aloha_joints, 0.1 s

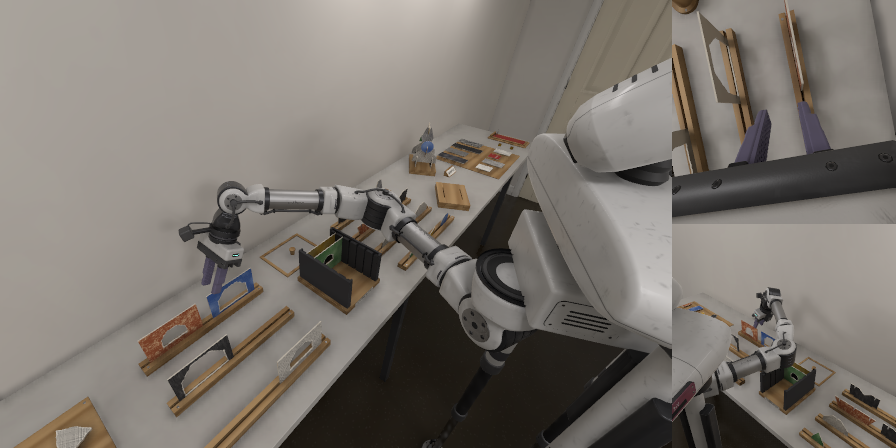R joints 49 92 -80 82 -74 78 -33, 857 1 165, 18 41 -89, 91 -42 -1, 32. Torso joints 637. Base. Camera 444 440 753, 19 -78 -60, -96 -26 3
[0.864, 1.612, -1.391, 1.425, -1.296, 1.369, -0.574, 0.29, 0.637, 0.000, 0.000, 0.000]

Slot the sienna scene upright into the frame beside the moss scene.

[0.723, 1.617, -1.407, 1.292, -1.315, 1.342, -0.574, 0.29, 0.637, 0.000, 0.000, 0.000]
